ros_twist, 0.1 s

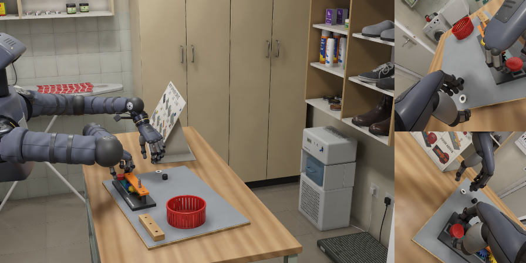R 438 81 54, -1 -1 -100, 94 34 -1, 27, tips 15 25 124, 24 67 125, 7 67 125, -10 42 56, -22 42 51. L 557 172 78, 0 0 -100, -51 86 0, 45, tips 15 -17 124, 21 -77 126, 4 -77 125, -12 -78 122, -27 -80 109. Base. Camera 399 -1708 828, 18 93 -32, 98 -19 -1

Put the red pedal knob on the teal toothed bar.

right_twist: {linear: {x: 0.000, y: 0.000, z: 0.000}, angular: {x: 0.00, y: 0.00, z: 0.00}}
right_gripper: {position: 0.026}
right_thumb: {thumb_x: 0.000, thumb_y: -0.050, thumb_z: 0.000}
right_index: {index_x: 0.002, index_y: 0.031, index_z: 0.001}
right_middle: {middle_x: -0.002, middle_y: 0.031, middle_z: 0.001}
right_ring: {ring_x: 0.000, ring_y: 0.000, ring_z: 0.000}
right_little: {little_x: 0.000, little_y: 0.000, little_z: 0.000}
left_twist: {linear: {x: 0.000, y: 0.000, z: 0.000}, angular: {x: 0.00, y: 0.00, z: 0.00}}
left_gripper: {position: 0.045}
left_thumb: {thumb_x: 0.000, thumb_y: 0.000, thumb_z: 0.000}
left_index: {index_x: 0.000, index_y: 0.000, index_z: 0.000}
left_middle: {middle_x: 0.000, middle_y: 0.000, middle_z: 0.000}
left_ring: {ring_x: 0.000, ring_y: 0.000, ring_z: 0.000}
left_little: {little_x: 0.000, little_y: 0.000, little_z: 0.000}
cmd_vel: {linear: {x: 0.000, y: 0.000}, angular: {z: 0.00}}
